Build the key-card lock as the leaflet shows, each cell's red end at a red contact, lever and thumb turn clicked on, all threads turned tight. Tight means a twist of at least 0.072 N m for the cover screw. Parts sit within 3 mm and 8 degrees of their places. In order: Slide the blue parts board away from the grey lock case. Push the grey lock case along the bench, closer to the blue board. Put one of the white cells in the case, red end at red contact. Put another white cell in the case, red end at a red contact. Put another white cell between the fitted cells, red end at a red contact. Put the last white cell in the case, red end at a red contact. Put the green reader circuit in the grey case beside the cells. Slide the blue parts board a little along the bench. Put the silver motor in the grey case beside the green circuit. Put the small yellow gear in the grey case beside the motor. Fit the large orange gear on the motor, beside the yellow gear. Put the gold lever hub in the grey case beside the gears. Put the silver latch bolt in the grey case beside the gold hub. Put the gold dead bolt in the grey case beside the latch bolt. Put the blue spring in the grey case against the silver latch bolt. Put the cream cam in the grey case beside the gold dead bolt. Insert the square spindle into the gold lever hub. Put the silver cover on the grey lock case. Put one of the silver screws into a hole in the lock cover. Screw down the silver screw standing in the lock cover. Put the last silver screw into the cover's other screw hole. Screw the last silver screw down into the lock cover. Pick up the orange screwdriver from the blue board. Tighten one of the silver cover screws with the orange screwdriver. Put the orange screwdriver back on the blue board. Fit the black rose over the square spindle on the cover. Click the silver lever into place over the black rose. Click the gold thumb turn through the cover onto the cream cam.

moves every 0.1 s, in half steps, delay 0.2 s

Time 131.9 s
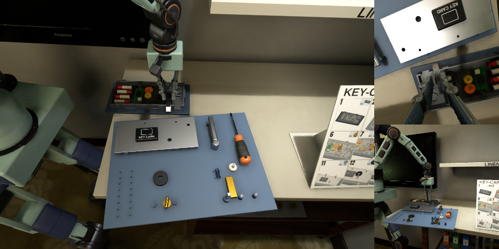C554 R490633376501600500400501497019e443503333

R566502395500432500540
R566502393498430500540
R566500393498430500533
R566500393500430500500
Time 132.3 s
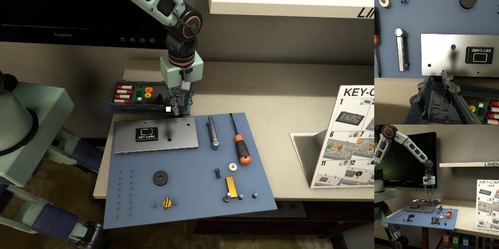C554 R503631357500600501410501456031e446505319

R569500391500428500500e521540423
R568500395498430498500e521544427
R566500395498430498500
R564500395498430500500
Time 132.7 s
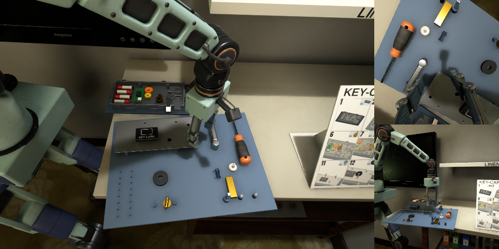C554 R517631333499600501445500416064e451513302

R560500404498436500500
R551502420498446498500
R534514447498466498500
R517524475498484498500
